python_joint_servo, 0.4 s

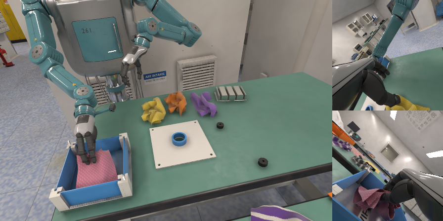R joints 57 -4 -71 38 -30 -40 94, 695 -14 87, 55 0 -83, 83 1 55, 0, tips 15 37 126, 23 51 126, 4 50 127. L joints 23 48 -36 138 42 -71 17, 365 136 172, 6 -7 -100, -72 69 -9, 63, tips 15 -8 124, 21 -85 125, 4 -86 125. Torso joints 366. Base. Camera 1102 175 503, -81 10 -57, 18 98 -8
right.servo_j([0.996, -0.078, -1.239, 0.664, -0.527, -0.690, 1.632])
right.gripper.move(0.000)
right.move_thumb(0.015, 0.037, 0.126)
right.move_index(0.023, 0.051, 0.126)
right.move_middle(0.004, 0.050, 0.127)
left.servo_j([0.408, 0.835, -0.629, 2.410, 0.739, -1.241, 0.298])
left.gripper.move(0.063)
left.move_thumb(0.015, -0.008, 0.124)
left.move_index(0.021, -0.085, 0.125)
left.move_middle(0.004, -0.086, 0.125)
torso.move(0.366)
base.move(0.000, 0.000, 0.000)

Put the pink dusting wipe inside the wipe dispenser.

right.servo_j([1.013, -0.048, -1.342, 0.709, -0.336, -0.723, 1.589])
right.move_thumb(0.017, 0.061, 0.117)
right.move_index(0.020, 0.038, 0.121)
right.move_middle(0.005, 0.040, 0.122)
